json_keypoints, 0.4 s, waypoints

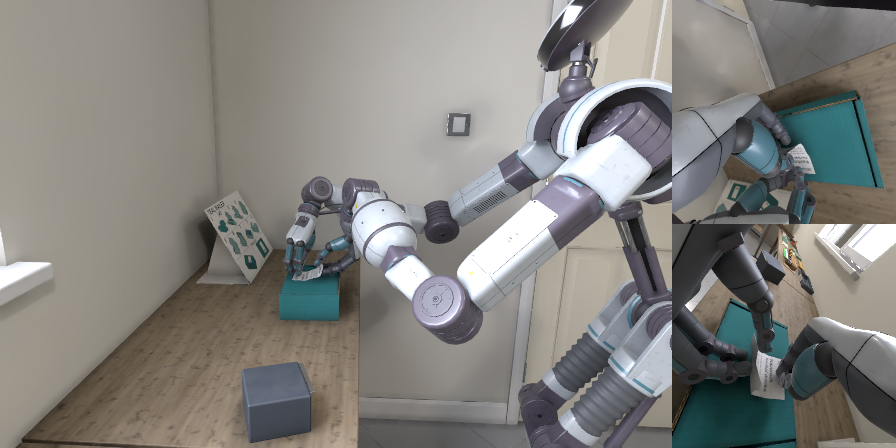R 809 -39 875, 14 3 -99, 16 99 5, 0, tips 18 50 149, 28 60 153, 6 60 152. L 731 -42 895, 79 8 -61, 48 55 69, 17, tips 22 -40 153, 30 -77 154, 6 -77 155. Base. Camera 424 1212 1333, 20 -95 -24, -98 -21 1
{"right": {"points": [792.5, -42.2, 993.9, 807.7, -48.8, 874.6, 810.9, -29.1, 875.6], "thumb": [18.2, 50.3, 149.1], "index": [28.0, 59.6, 152.6], "middle": [6.4, 59.7, 152.1]}, "left": {"points": [636.1, -51.8, 968.5, 739.4, -31.9, 908.0, 722.0, -52.0, 882.7], "thumb": [21.5, -39.5, 153.1], "index": [30.0, -76.5, 154.2], "middle": [5.7, -76.7, 154.7]}, "base": [0.0, 0.0, 0.000]}

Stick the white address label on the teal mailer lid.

{"right": {"points": [793.0, -42.5, 988.3, 807.8, -49.1, 869.0, 811.0, -29.3, 870.0], "thumb": [20.5, 43.1, 150.7], "index": [31.1, 63.1, 153.9], "middle": [5.3, 63.4, 154.3]}, "left": {"points": [618.9, -55.1, 968.5, 723.0, -35.0, 909.4, 706.1, -54.9, 884.1], "thumb": [21.5, -38.9, 153.2], "index": [30.0, -76.4, 154.1], "middle": [5.9, -76.2, 154.2]}, "base": [0.1, 0.1, 0.000]}
